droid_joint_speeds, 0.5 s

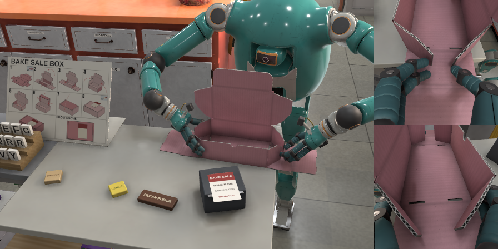R joints 53 56 -28 92 113 -66 16, 504 -130 789, -3 85 -53, 100 6 5, 126, tips 0 -77 143, 12 80 143, -12 77 145. L joints 60 72 -44 107 107 -51 37, 482 144 789, 6 -71 -70, -100 -8 -1, 35, tips 0 35 145, 12 -20 146, -12 -16 145. Torso joints 390. Base. Camera 1544 290 1600, -75 -36 -55, -40 91 -5

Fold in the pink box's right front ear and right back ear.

[0.00, 0.00, 0.00, 0.01, 0.00, 0.00, 0.00, 0.02, 0.000, 0.000, 0.000, 0.000, 0.000, 0.000, 0.000, 0.000, 0.000, 0.00, 0.01, 0.00, 0.03, -0.02, 0.02, 0.05, 0.67, 0.000, 0.006, 0.003, 0.000, -0.002, 0.002, 0.000, -0.004, 0.001, 0.000, 0.000, 0.000, 0.000]
